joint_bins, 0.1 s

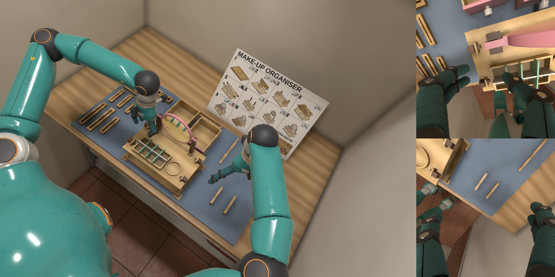R joints 141 59 -105 84 -58 87 -99, 539 -159 245, -1 -2 -100, 83 -56 0, 126, tips 0 -81 142, 12 80 143, -12 79 144. L joints 118 74 -81 113 -74 91 -27, 448 203 165, -2 6 -100, -4 -100 -5, 53, tips 0 36 145, 12 -34 147, -12 -34 147. Torso joints 420. Base. Camera 136 -274 1020, 46 30 -84, 74 -64 17

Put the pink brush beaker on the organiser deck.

128 128 128 128 128 128 128 255 128 128 128 128 128 128 128 128 128 122 136 129 122 125 127 101 121 128 128 128 128 128 128 128 128 128 128 128 128 128
